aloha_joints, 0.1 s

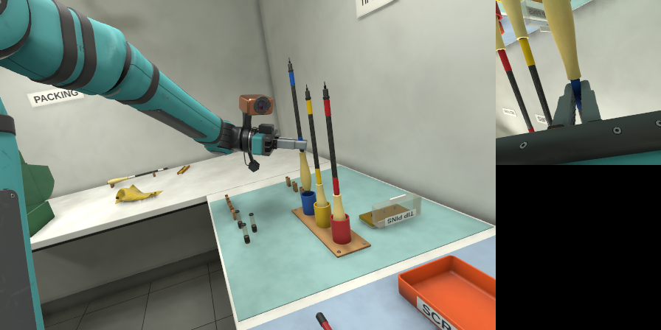R joints -50 9 111 -80 83 119, 640 351 934, 76 -61 -21, 63 78 0, 9. Base. Camera 293 -201 1092, 31 91 -28, 91 -37 -20
[-0.873, 0.155, 1.941, -1.398, 1.447, 2.085, 0.08, 0.000, 0.000, 0.000]

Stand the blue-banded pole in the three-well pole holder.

[-0.874, 0.175, 1.967, -1.403, 1.440, 2.129, 0.00, 0.000, 0.000, 0.000]
